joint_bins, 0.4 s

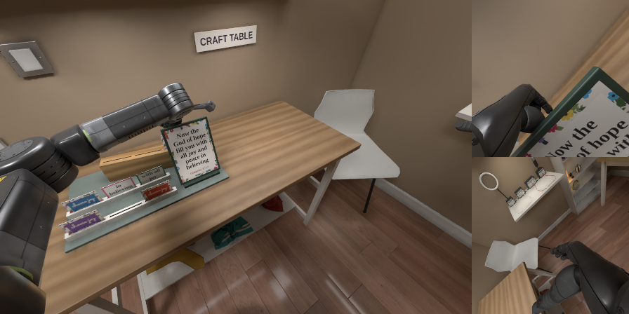R joints 5 123 27 136 -101 75 2, 430 -316 351, 84 25 -47, 4 -91 -42, 96, tips 15 -12 123, 21 106 124, 4 106 125, -13 107 122, -28 104 102. L joints 87 46 -77 87 37 -96 68, 606 370 150, -2 27 -96, -79 -59 -15, 0, tips 15 -41 124, 16 -52 125, 6 -45 63, -10 -43 56, -22 -41 51. Torso joints 242. Base. Camera 120 19 537, 72 18 -67, 22 -98 -2

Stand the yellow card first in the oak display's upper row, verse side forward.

128 128 128 128 128 128 128 255 128 128 128 128 128 128 128 128 128 128 128 128 128 128 128 126 128 128 128 127 130 129 1 128 128 128 128 128 128 128 128 128 128 128 128 128 128 128 128 128 128 128
